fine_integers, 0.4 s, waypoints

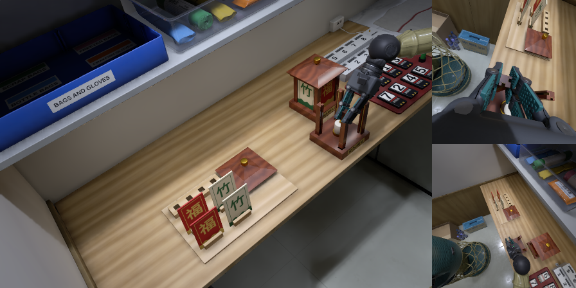R 627 -115 1084, 2 67 -74, 100 -2 0, 17. Camera 133 641 1901, 62 -34 -71, -61 -77 -17
62746,-11487,108435,-18131,-17841,-6997,1729

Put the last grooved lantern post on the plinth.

62739,-11355,107410,-18143,-17849,-6987,37
